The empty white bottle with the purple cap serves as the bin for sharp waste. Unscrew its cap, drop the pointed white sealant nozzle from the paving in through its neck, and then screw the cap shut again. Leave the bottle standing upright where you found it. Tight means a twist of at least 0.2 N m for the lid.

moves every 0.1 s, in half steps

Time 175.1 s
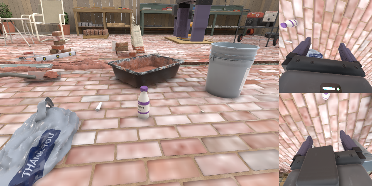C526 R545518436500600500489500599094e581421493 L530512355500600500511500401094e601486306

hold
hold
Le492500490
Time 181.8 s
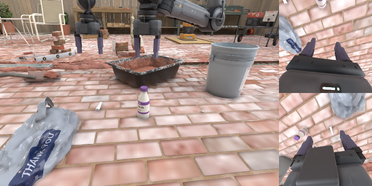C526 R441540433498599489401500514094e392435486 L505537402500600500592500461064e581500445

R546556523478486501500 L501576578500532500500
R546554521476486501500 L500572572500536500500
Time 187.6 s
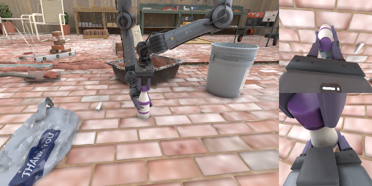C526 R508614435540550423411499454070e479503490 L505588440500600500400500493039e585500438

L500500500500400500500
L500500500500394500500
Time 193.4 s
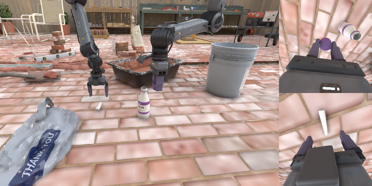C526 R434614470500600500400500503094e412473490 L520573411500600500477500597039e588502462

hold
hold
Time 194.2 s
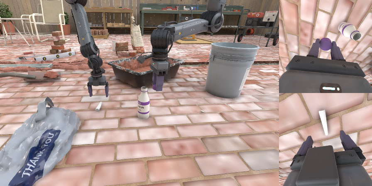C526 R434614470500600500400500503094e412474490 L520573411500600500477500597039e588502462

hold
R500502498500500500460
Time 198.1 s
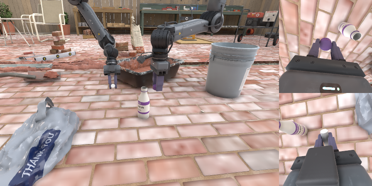C526 R463589450511580441402500482021e411472498 L519573411500600500477500597039e588503462

R589418476446482489500
R601426474444480486500
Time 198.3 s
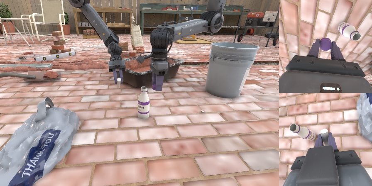C526 R473580447519567428403500475021e413474500 L519573411500600500478500597039e588503461

R609436476439480483500
R612440477436478481500
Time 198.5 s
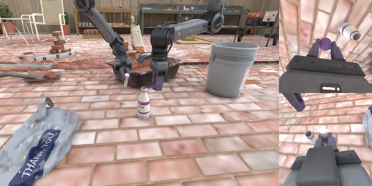C526 R485573445529547416405500468021e419480502 L519573411500600500477500597039e588503461

R610440480440478479500e578560499
R598448478446482477500e580556492
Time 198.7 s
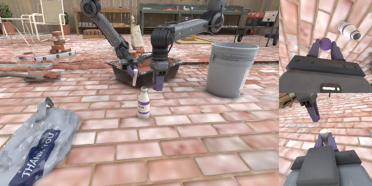C526 R497567443539525411408500460021e427486502 L520573411500600500477500597039e588503461

R581460478454484479500e578548499
R553478482471490488500e557530506
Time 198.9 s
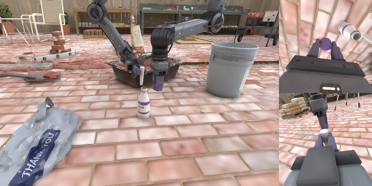C526 R505563440545508411411500455021e436492502 L520573411500600500477500597039e588503461

R524494487487496495500e532514507
R505500493
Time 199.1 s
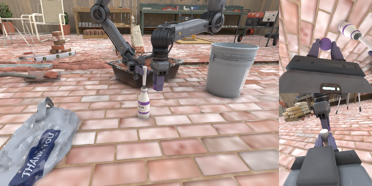C526 R507563439545504411411499455021e440493502 L520573411500600500477500597039e588503461

hold
hold
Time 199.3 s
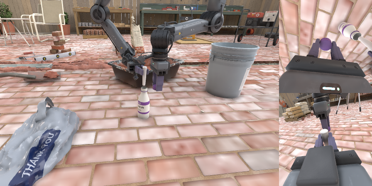C526 R506563439545504411411499454021e440493502 L519573411500600500477500597039e588503462

hold
R502510500500500498500
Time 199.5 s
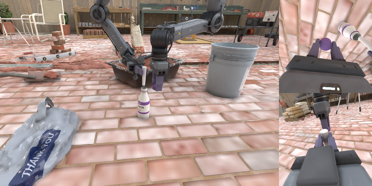C526 R506563439545504411411499454021e440493502 L519573411500600500477500597039e588503462

R502522500
R502534500
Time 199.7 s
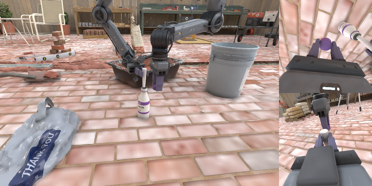C526 R506566439546504411411500454021e443494503 L520573411500600500477500597039e588503461

R500546500
R498550500
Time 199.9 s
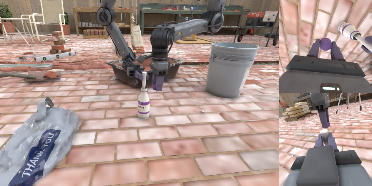C526 R506572439546504411411500454021e449497503 L519573411500600500477500597039e588503461

R500548500
R500538500
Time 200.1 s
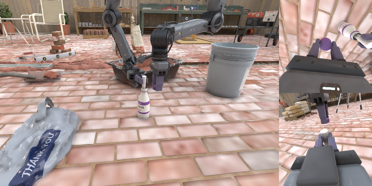C526 R506577439546504411411500454021e457499504 L519573411500600500477500597039e588503461

R500526500
R498514500502500500500
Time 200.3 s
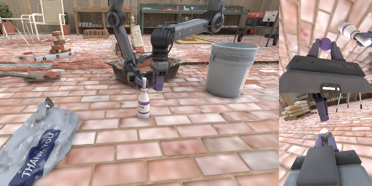C526 R507579439546504411411500454021e463500503 L520573411500600500477500597039e588503461

hold
hold
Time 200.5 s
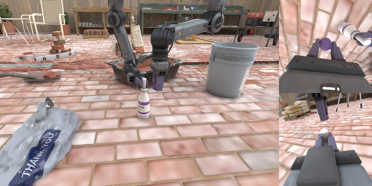C526 R506579439546504411411500454021e463500503 L520573411500600500477500597039e588503462

hold
R502500500500500500540
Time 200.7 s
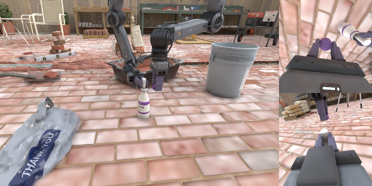C526 R506579439546504411411500454021e463500503 L519573411500600500477500597039e588503462

R502500500500500500540
R502500500500500500540
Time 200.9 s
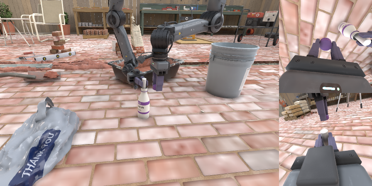C526 R506579439546504411411500454021e463500503 L520573411500600500477500597039e588503462

R500500500500500500540
R498500500500500500540
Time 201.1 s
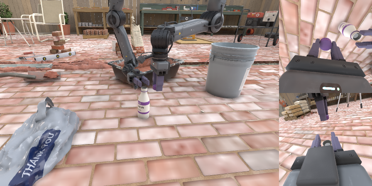C526 R506579439546504411411500454045e463500503 L520573411500600500477500597039e588503462

R498500500500500500540
R500500500500500500540
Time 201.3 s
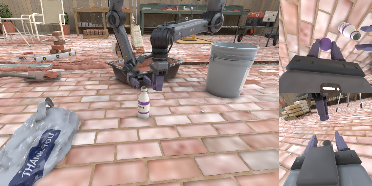C526 R506579439546504411411500454061e463500503 L519573411500600500477500597039e588503462

R500500500500500500533
hold
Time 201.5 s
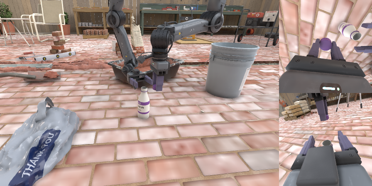C526 R506579439546504411411500454088e463500503 L520573411500600500477500597039e588503462

hold
R500500500
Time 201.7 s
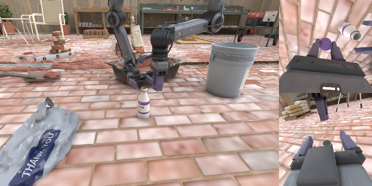C526 R506579439546504411411500454094e463500503 L520573411500600500477500597039e588503462

hold
R500504500
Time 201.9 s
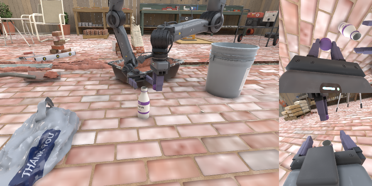C526 R506579439546504411411500454094e463500503 L519573411500600500477500597039e588503462

R502520500507500505500
R503540497516500509500
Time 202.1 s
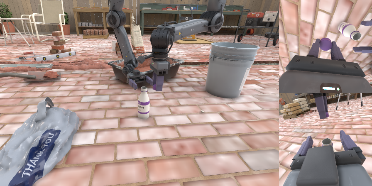C526 R506582439545509411411500454094e463500503 L520573411500600500477500597039e588503462

R501568494528500514500
R503592493537500518500
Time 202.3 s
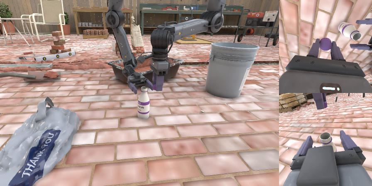C526 R507591438544522413411500454094e462500501 L520573411500600500477500597039e588503462

R501598496539500520500
R503592495535500519500
